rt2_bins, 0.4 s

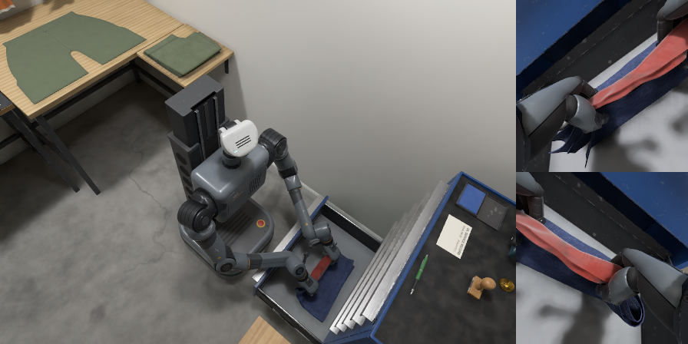R 540 33 239, -3 7 -100, 100 1 -2, 1, tips 17 44 121, 25 61 125, 6 61 126, -13 51 119. L 534 204 238, -1 -7 -100, -100 -2 1, 3, tips 17 -42 122, 25 -61 125, 6 -62 124, -14 -58 121. Base. Camera 510 -469 1880, -31 43 -85, 76 65 6

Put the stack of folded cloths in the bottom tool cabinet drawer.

0 126 128 127 127 131 128 243 124 99 142 130 145 135 128 139 133 127 136 130 127 128 127 129 132 127 243 124 158 142 130 112 135 128 121 132 128 123 128 128 128 128
